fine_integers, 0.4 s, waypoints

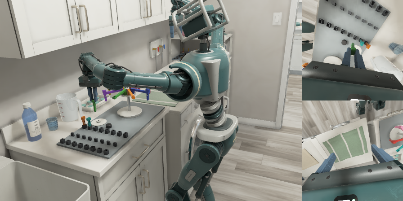R 346 -331 418, 0 0 -100, 0 100 0, 110. L 475 351 195, 1 -1 -100, 95 30 0, 13. Base. Camera -471 1254 680, 51 -77 -37, -85 -53 -6
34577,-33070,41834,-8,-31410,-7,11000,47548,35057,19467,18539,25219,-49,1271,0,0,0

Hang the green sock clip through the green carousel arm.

34560,-33078,41860,-6,-31416,-9,11000,44971,32911,25789,8530,30315,3,0,-8,14,0
